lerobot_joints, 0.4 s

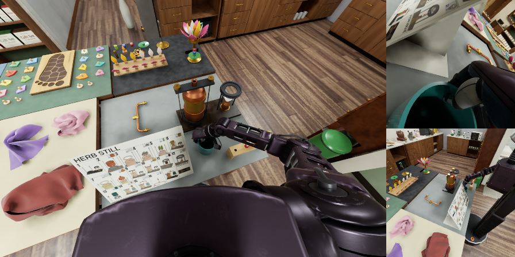R joints 32 42 -69 101 62 -44 -28, 382 -53 69, 1 0 -100, 25 97 1, 0, tips 12 35 104, 18 44 105, 5 44 105, -8 34 51, -17 33 46. Torso joints 774. Base. Camera 115 -7 716, 47 -3 -88, -7 -100 0
{"j1.pos": 32.4, "j2.pos": 41.5, "j3.pos": -69.1, "j4.pos": 101.0, "j5.pos": 62.1, "j6.pos": -43.6, "j7.pos": -27.7, "grip.pos": 0, "thumb_x.pos": 11.6, "thumb_y.pos": 34.8, "thumb_z.pos": 103.6, "index_x.pos": 18.0, "index_y.pos": 44.1, "index_z.pos": 105.1, "middle_x.pos": 5.1, "middle_y.pos": 44.4, "middle_z.pos": 104.8, "ring_x.pos": -8.0, "ring_y.pos": 34.2, "ring_z.pos": 51.1, "little_x.pos": -17.3, "little_y.pos": 33.1, "little_z.pos": 46.2, "t1.pos": 773.8, "forward.pos": 0.0, "left.pos": 0.0, "turn_left.pos": 0.0}

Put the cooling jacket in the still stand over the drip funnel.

{"j1.pos": 34.7, "j2.pos": 43.7, "j3.pos": -67.5, "j4.pos": 107.9, "j5.pos": 61.7, "j6.pos": -48.3, "j7.pos": -22.7, "grip.pos": 0, "thumb_x.pos": 17.7, "thumb_y.pos": 67.7, "thumb_z.pos": 84.7, "index_x.pos": 16.2, "index_y.pos": 27.6, "index_z.pos": 97.0, "middle_x.pos": 3.8, "middle_y.pos": 28.2, "middle_z.pos": 94.7, "ring_x.pos": -8.0, "ring_y.pos": 34.2, "ring_z.pos": 48.5, "little_x.pos": -17.6, "little_y.pos": 33.0, "little_z.pos": 43.6, "t1.pos": 773.8, "forward.pos": -0.1, "left.pos": 0.1, "turn_left.pos": 0.0}
